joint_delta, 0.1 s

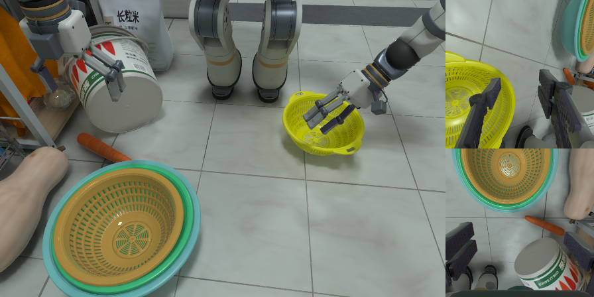R joints 170 46 34 108 -75 -54 46, 496 -275 356, 0 0 -100, 0 -100 0, 120. L joints 134 48 10 111 -85 29 -128, 346 207 171, 22 -62 -75, 25 -71 66, 56. Torso joints 21. Camera 912 48 712, -64 -10 -76, -13 99 -3

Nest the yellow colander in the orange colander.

R500499500500500500501500 L521524405458328556611500
